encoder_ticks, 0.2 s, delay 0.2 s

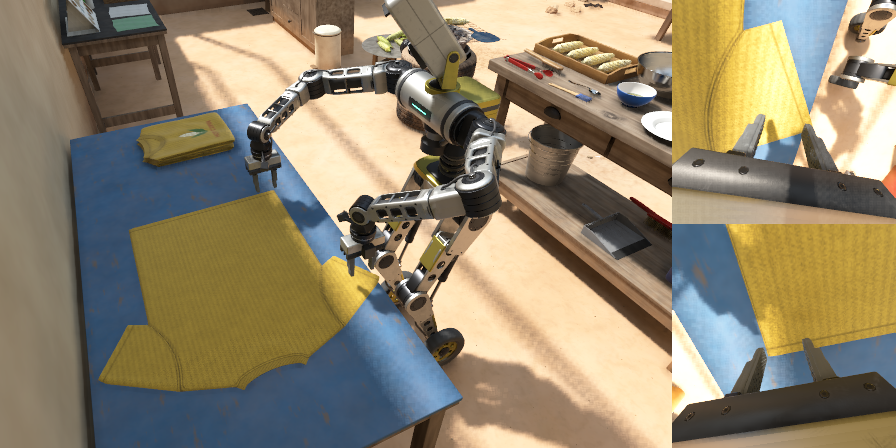R joints 80 37 -92 71 -95 80 -56, 539 -241 851, 0 0 -100, 100 2 0, 51. L joints 102 51 -124 106 -89 64 -37, 420 248 853, 0 0 -100, -100 0 0, 52. Torso joints 405. Base. Camera 862 1045 1795, -32 -69 -65, -91 42 0
2956,2471,999,2859,968,2954,1406,51,3206,2627,633,3256,1031,2774,1625,52,405,0,0,2048

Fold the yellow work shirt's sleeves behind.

2946,2467,997,2852,963,2942,1404,51,3190,2623,629,3250,1018,2759,1640,52,405,0,0,2048
